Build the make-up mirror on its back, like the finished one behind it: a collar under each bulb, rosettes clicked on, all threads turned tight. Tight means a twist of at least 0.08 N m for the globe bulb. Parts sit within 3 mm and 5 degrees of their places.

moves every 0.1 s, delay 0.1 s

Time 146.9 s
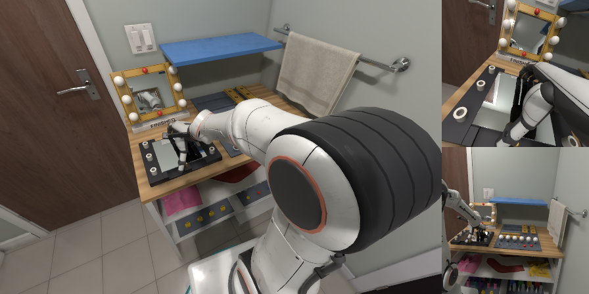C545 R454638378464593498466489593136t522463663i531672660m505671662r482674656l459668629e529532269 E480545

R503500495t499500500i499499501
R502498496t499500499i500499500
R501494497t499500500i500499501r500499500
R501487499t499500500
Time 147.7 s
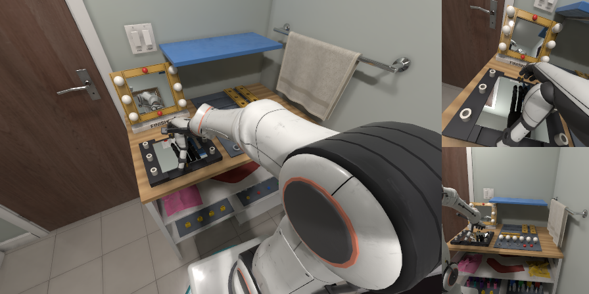C545 R455631376464593497466489593136t521462662i530671661m505671662r482672657l459668629e531532264 E480545

R500492499
R500495500
hold
R501499500
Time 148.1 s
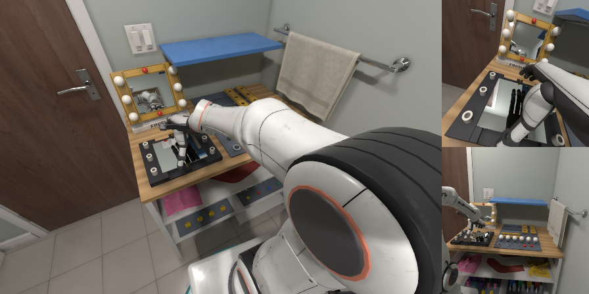C545 R455628376465593497465490593136t521461662i530671661m505672662r482673657l459668629e531532262 E480545

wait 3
Rt500501500i499499501m500498501
Rt500505504i497494506m500479503r500487504l500498502
Rt501511508i494486511m500424492r500443506l502469519
Rt499518511i493483512m502405464r502397472l507419516
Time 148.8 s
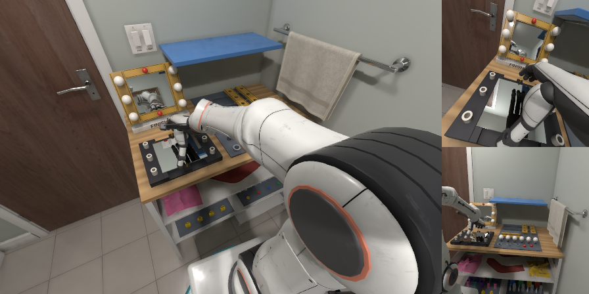C545 R455628376464593497466490593136t521466666i527665667m505638665r482650663l460660637e531532262 E480545

Rt500517509i495484509m503425446r503407441l510396475
Rt502512505i498489505r503451441l507427437
Rt501506502m501491482r502489470l504473444
Rt500502501m501497491r501499492l501497478
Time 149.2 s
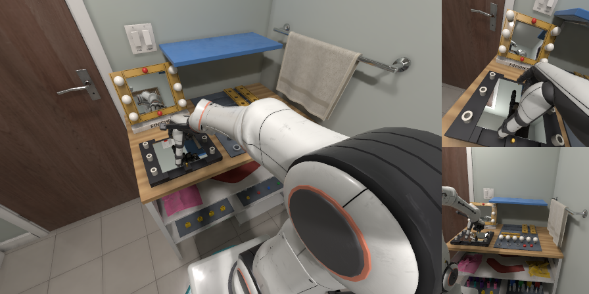C545 R455628376464593497466490593102t522483675i522649676m508564613r485558604l469555598e531532262 E480545

Rr501500497l501500494
R504497505500502500500t499511502i499495502m500499496r500500493
R510492516500505500500t500513502i500489502
R517488528500508500500t500514501i500490501
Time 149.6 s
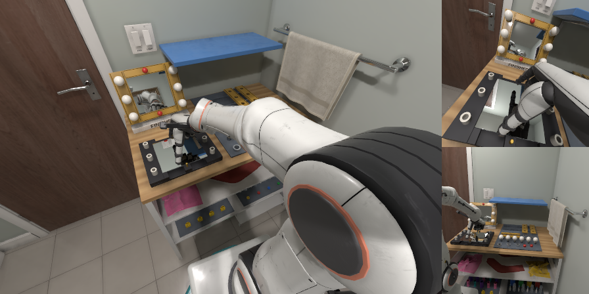C545 R457626379464593499469490594088t521492677i521642678m508562606r486557595l470555585e531532263 E480545

R523488537500511500500i500489500
R527490542500513500500t500504500i500489500
R528492544500514500500i500488500
R529495544500515499500t500501498i500488500
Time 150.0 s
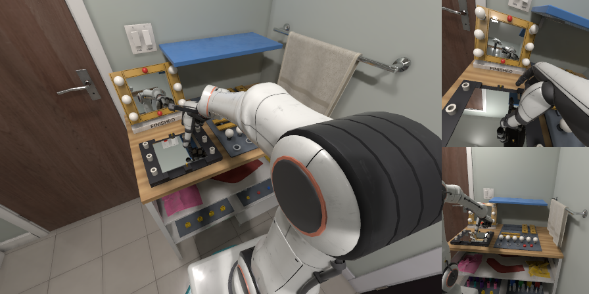C545 R468622397464593504487491599072t521501677i522626678m508562606r486557594l470555585e528532270 E480545

R530497544501515499500t500508499i500489500
R531498545501515499500t500510500i500488500
R531500544501514499500t500511500i500495500
R532502543502514499500t500512500i500495500
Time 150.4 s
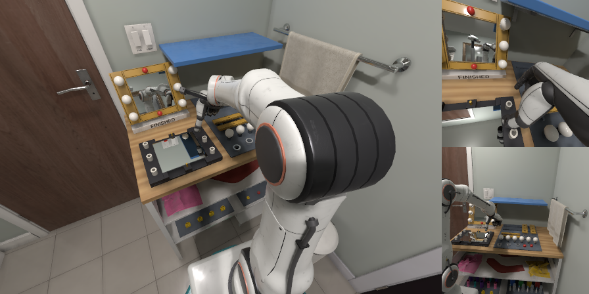C545 R479621415466593510506491599057t521509677i522613678m508562606r486557594l470555585e527533278 E480545

R532503543502514499500t500511500
R532503542502514500500t500499500i500497500m500500499l500500499
R532505542502514500500t500502500i500493499m500500497r500500498l500501498
R533506542503514500500t500503500i499500500m501500500r501500500l500501500
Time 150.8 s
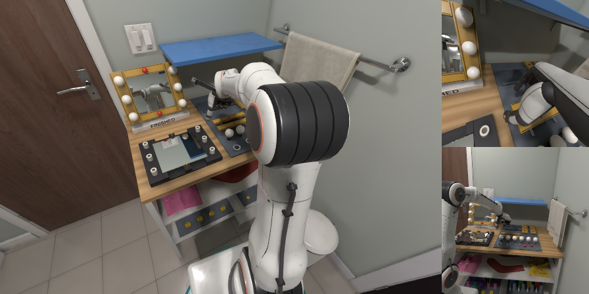C545 R493623434468593518526491596047t521518677i522610678m508562605r486557594l470555585e525535291 E480545

R532507542503514499500t500504500i500499500r501500500l501500500
R532507542503514500500t500503500i500503500m500500501r500500501l501500501
R532507542503514500500
R533508542504515500500
